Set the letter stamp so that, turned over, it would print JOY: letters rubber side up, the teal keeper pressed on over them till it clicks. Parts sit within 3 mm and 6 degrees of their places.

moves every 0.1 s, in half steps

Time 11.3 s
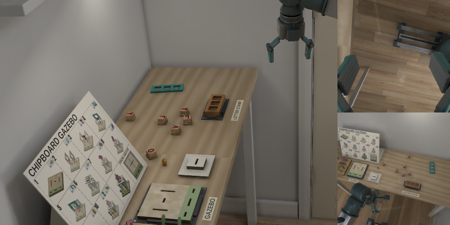C529 R570680636498599517600502501096e592630615

hold
B503500500
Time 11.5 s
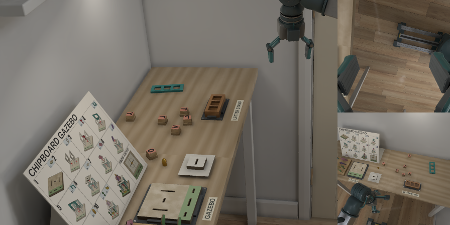C529 R570679636498599517600502501096e592630615

B512500500
B525500500
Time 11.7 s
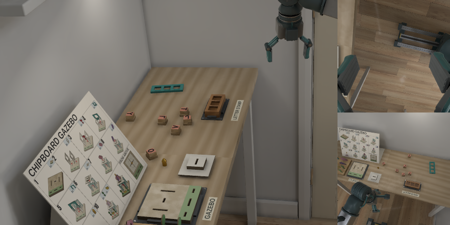C529 R567679637498599517600502501096e590630616

B538500500
B548500499
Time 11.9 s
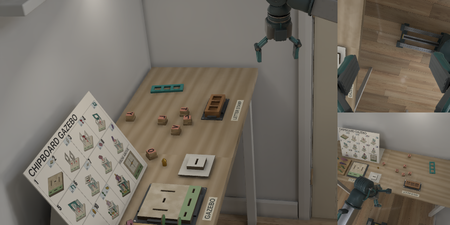C529 R558679639498599517600502501096e583630618

B556499499
B562499500
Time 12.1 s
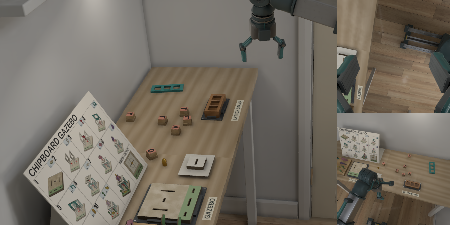C529 R547679643498599517600502501096e572630621

B566500500
B567500499
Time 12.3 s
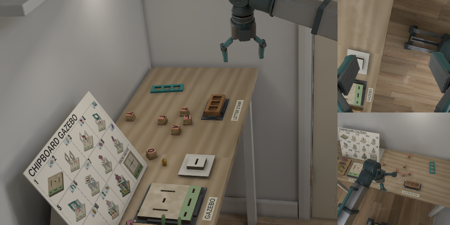C529 R533680646498599517600502501096e559630624

B565500499
B561500500
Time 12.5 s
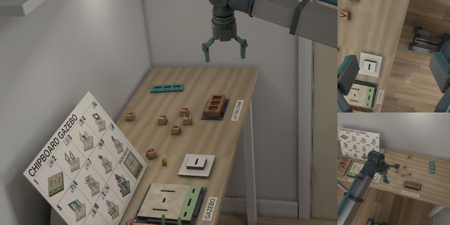C529 R520680650498599517600502501096e545630628

B555500500
B547500500
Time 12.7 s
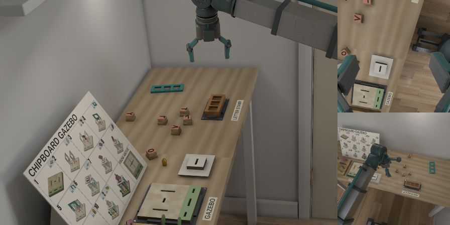C529 R508680653498599517600502501096e533630631

B537500500
B526500500
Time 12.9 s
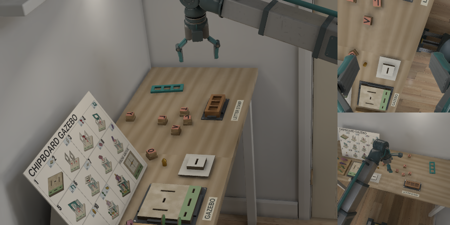C529 R501680655498599517600501501096e525630634

B513500499
hold
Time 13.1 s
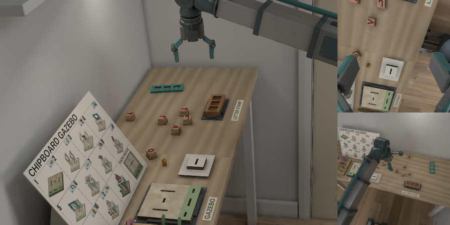C529 R499680656498599517600501501096e522630635

hold
hold
